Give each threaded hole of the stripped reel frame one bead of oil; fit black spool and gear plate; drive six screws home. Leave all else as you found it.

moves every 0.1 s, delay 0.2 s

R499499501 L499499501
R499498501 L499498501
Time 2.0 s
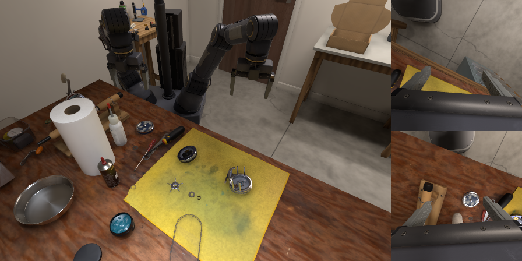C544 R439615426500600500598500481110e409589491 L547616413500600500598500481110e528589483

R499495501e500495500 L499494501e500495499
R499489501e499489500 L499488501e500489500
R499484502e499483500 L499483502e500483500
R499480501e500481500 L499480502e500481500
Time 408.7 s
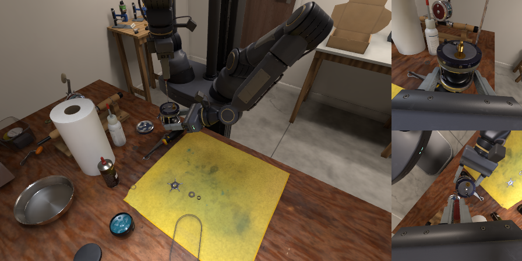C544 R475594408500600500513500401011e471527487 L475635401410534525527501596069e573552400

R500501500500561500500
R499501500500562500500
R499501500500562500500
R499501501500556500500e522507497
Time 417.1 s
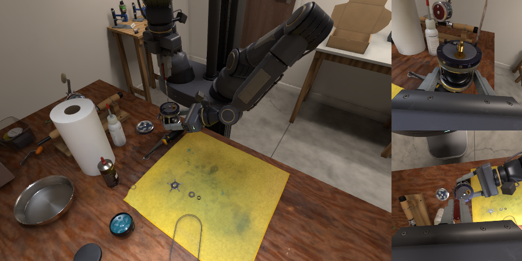C544 R475592409500600500587500451011e465527487 L475635401409534525527501596069e573552400

R499499501500441500500e490502498
R498499501500441500500
R498499501500440500500
R498499500500439500500
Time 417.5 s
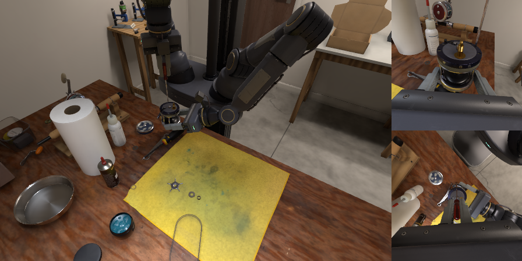C544 R474593409500600500593500538011e459528486 L475635401409534525527501596069e573552400

R499499500500440500500
R500500500500441500500
R500500500499440500500
R500499500499439500500
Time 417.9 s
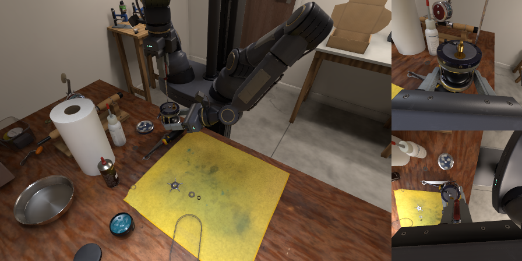C544 R474592408500600500529500596011e454529484 L475635401409534525527501596069e573552400

R500499500500440500500
R500500500500440500500e492504494
R501500501500440500500
R502499501500441500500
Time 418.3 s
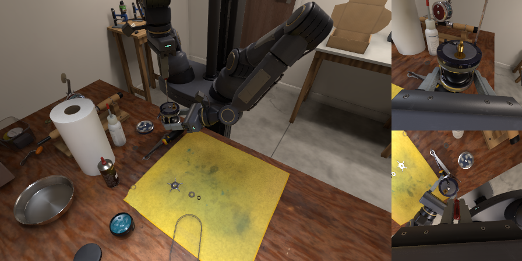C544 R474592408500600500442500582011e448531482 L475635401409534525527501596069e573552400

R501499501500439500500
R501499501500443500500
R501499502500464500500
hold
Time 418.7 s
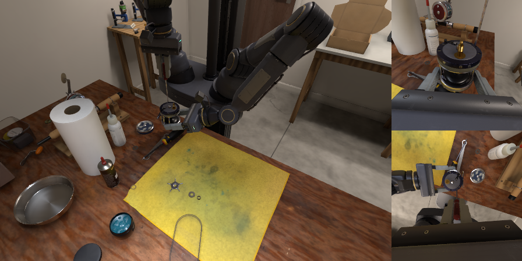C544 R475593407500600500400500507011e444533480 L475635401409534525527501596069e573552400

hold
hold
R499503502
R499505502500504500500
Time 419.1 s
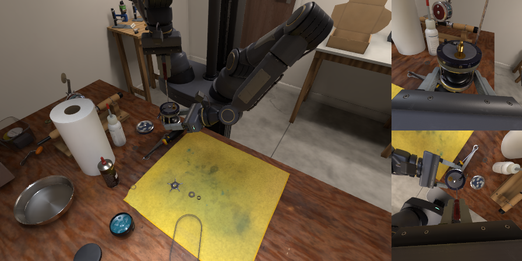C544 R475592407500600500401500486011e443534479 L475635401409534525527501596069e573552400

R499503502500524500500
R498502502500547500500
R498501502500559500500
R498501502500560500500
